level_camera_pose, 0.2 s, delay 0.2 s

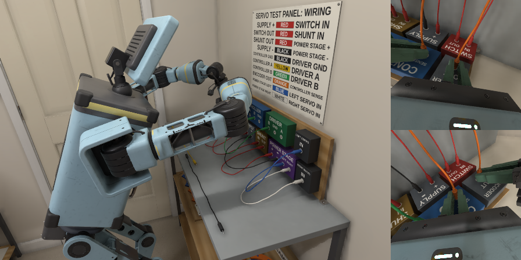R 198 422 1116, 28 75 60, -22 -56 80, 10. L 175 420 1200, 46 88 -9, -26 23 94, 10. Base. Camera 594, -3 41 91, 100 7 0
R549605529528575560478444580010 L544605550546588491474523594010 B500500500

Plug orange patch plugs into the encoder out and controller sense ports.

R550606529530574560478444580021 L544605550548587491475523594022 B501500500
